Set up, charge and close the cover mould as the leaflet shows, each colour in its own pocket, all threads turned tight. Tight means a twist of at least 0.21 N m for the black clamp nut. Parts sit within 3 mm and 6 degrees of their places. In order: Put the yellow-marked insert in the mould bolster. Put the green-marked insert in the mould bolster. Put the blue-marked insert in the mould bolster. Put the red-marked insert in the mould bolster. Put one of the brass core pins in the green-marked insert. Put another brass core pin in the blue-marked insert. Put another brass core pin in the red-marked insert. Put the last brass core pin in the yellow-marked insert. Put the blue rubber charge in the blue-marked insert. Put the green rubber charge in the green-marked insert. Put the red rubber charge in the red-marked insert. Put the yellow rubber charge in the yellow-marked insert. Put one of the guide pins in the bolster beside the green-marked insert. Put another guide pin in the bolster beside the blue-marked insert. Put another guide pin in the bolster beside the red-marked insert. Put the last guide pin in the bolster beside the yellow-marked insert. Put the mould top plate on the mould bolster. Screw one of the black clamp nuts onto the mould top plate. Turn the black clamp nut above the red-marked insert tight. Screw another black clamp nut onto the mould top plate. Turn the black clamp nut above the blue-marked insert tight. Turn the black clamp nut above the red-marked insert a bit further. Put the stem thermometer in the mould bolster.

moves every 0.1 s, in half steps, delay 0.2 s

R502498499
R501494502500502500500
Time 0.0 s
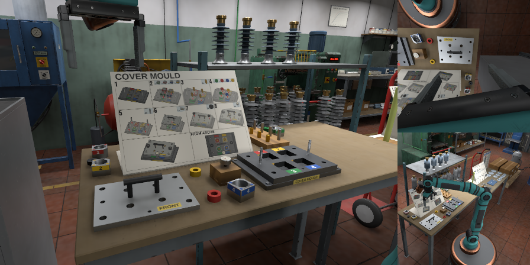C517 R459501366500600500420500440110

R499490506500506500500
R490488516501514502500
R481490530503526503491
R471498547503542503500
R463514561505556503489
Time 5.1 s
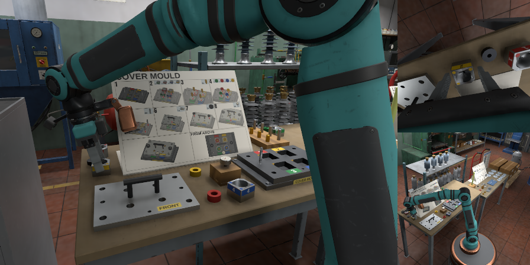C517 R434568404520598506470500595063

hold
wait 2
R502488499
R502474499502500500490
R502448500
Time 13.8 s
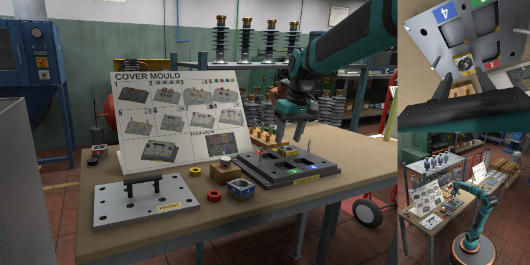C517 R570555430495598518403500477056

R514466571494546499500
R515472575494546499500
R515478577494546501500
R517482578494546501503
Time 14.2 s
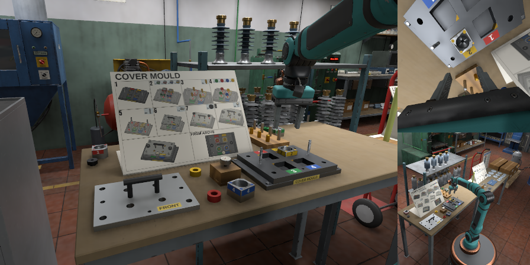C517 R572548442501599515400500506058

R517488578494546501500
R514492579496546501500
R514496579495546503500
R514500579495546503500
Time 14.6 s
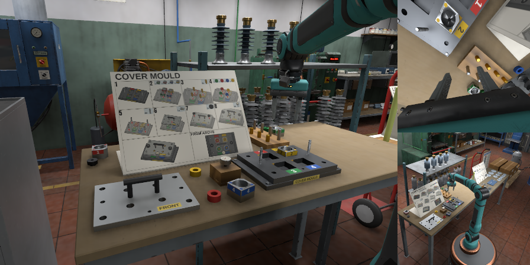C517 R575546454503599510405500530061

R517504578495544503500
R515510577495544503500
R515516575495546503500
R514522573495546503500
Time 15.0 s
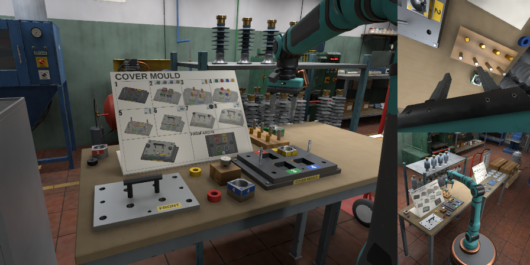C517 R578546471504600505419500558061

R514528571497546503500
R512536564497544503500
R512546556497542503500
R508552543499536504500
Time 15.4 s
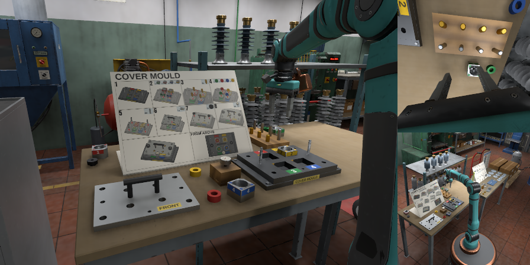C517 R580550482503600502436500577061

R506552528499526504500
R503544515500516502500
R501530506500508502500
R500516502
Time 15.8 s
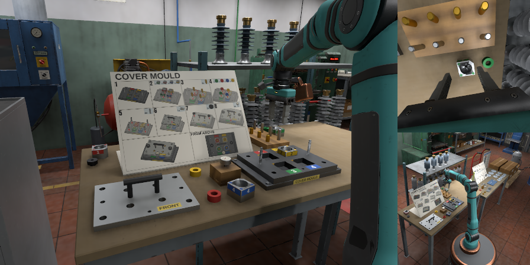C517 R582559491500600500455500589061

R500506498
hold
hold
hold
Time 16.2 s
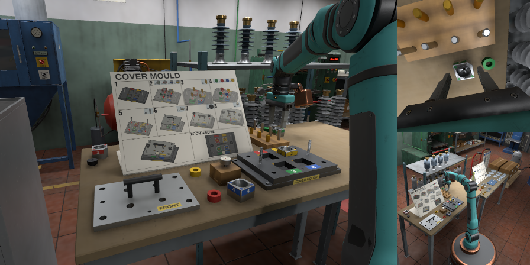C517 R582564492500600500458500591061

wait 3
R499496498
hold
hold
R500506498
R500516498
R500524500
R499526498
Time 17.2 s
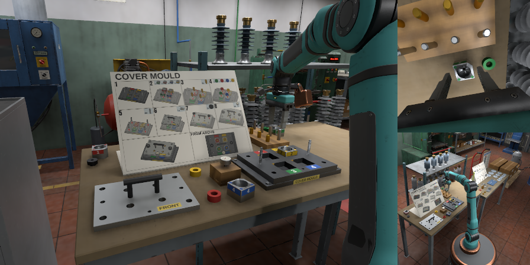C517 R582564492500600500458500591061

R499518498
hold
hold
hold
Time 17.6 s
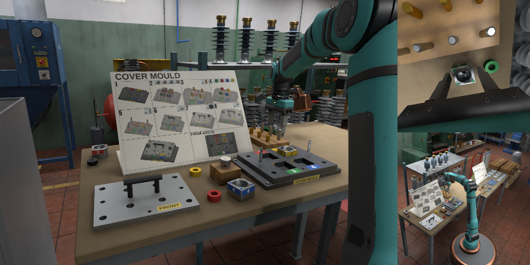C517 R582569492500600500458500591061

R500496498500500498477
hold
hold
hold
